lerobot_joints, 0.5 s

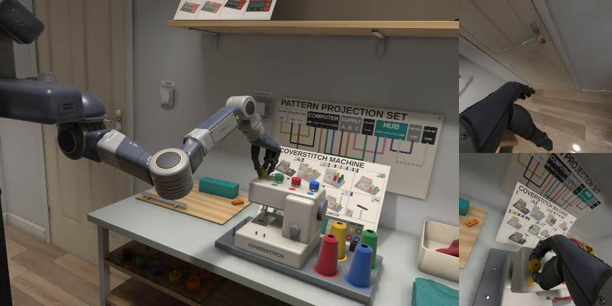R joints 96 85 -63 80 70 -79 14, 399 -626 250, 1 0 -100, 83 -56 1, 17, tips 3 31 122, 25 60 124, 7 67 125, -10 43 56, -22 42 51. L joints 57 95 -71 109 -116 99 -104, 489 270 251, 0 0 -100, -86 -50 0, 96, tips 15 12 123, 21 -106 124, 4 -106 125, -13 -107 122, -28 -104 102. Torso joints 539. Base. Camera -634 -875 579, 91 32 -25, 35 -94 6
{"right_j1.pos": 95.9, "right_j2.pos": 84.7, "right_j3.pos": -62.7, "right_j4.pos": 80.4, "right_j5.pos": 70.4, "right_j6.pos": -79.3, "right_j7.pos": 13.9, "right_grip.pos": 18, "right_thumb_x.pos": 3.1, "right_thumb_y.pos": 31.4, "right_thumb_z.pos": 122.1, "right_index_x.pos": 24.5, "right_index_y.pos": 60.1, "right_index_z.pos": 124.2, "right_middle_x.pos": 6.6, "right_middle_y.pos": 67.0, "right_middle_z.pos": 125.3, "right_ring_x.pos": -10.0, "right_ring_y.pos": 43.1, "right_ring_z.pos": 55.7, "right_little_x.pos": -21.8, "right_little_y.pos": 41.7, "right_little_z.pos": 50.9, "left_j1.pos": 57.4, "left_j2.pos": 95.2, "left_j3.pos": -71.1, "left_j4.pos": 109.0, "left_j5.pos": -116.0, "left_j6.pos": 99.1, "left_j7.pos": -104.2, "left_grip.pos": 100, "left_thumb_x.pos": 15.1, "left_thumb_y.pos": 12.0, "left_thumb_z.pos": 123.1, "left_index_x.pos": 21.1, "left_index_y.pos": -105.7, "left_index_z.pos": 124.2, "left_middle_x.pos": 4.0, "left_middle_y.pos": -106.2, "left_middle_z.pos": 125.3, "left_ring_x.pos": -12.6, "left_ring_y.pos": -106.9, "left_ring_z.pos": 121.5, "left_little_x.pos": -28.2, "left_little_y.pos": -104.4, "left_little_z.pos": 102.2, "t1.pos": 539.5, "forward.pos": 0.0, "left.pos": 0.0, "turn_left.pos": 0.0}

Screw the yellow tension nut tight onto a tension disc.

{"right_j1.pos": 95.6, "right_j2.pos": 85.4, "right_j3.pos": -62.6, "right_j4.pos": 79.4, "right_j5.pos": 70.3, "right_j6.pos": -80.2, "right_j7.pos": 14.3, "right_grip.pos": 25, "right_thumb_x.pos": 2.6, "right_thumb_y.pos": 27.0, "right_thumb_z.pos": 122.2, "right_index_x.pos": 24.6, "right_index_y.pos": 64.1, "right_index_z.pos": 124.6, "right_middle_x.pos": 6.8, "right_middle_y.pos": 71.3, "right_middle_z.pos": 125.9, "right_ring_x.pos": -10.1, "right_ring_y.pos": 43.4, "right_ring_z.pos": 55.5, "right_little_x.pos": -21.4, "right_little_y.pos": 41.7, "right_little_z.pos": 50.9, "left_j1.pos": 57.4, "left_j2.pos": 95.2, "left_j3.pos": -71.1, "left_j4.pos": 109.0, "left_j5.pos": -116.0, "left_j6.pos": 99.2, "left_j7.pos": -104.2, "left_grip.pos": 100, "left_thumb_x.pos": 15.0, "left_thumb_y.pos": 12.0, "left_thumb_z.pos": 123.1, "left_index_x.pos": 21.1, "left_index_y.pos": -105.6, "left_index_z.pos": 124.2, "left_middle_x.pos": 3.9, "left_middle_y.pos": -106.2, "left_middle_z.pos": 125.3, "left_ring_x.pos": -12.6, "left_ring_y.pos": -106.9, "left_ring_z.pos": 121.5, "left_little_x.pos": -28.2, "left_little_y.pos": -104.4, "left_little_z.pos": 102.2, "t1.pos": 539.6, "forward.pos": -0.1, "left.pos": 0.0, "turn_left.pos": 0.0}
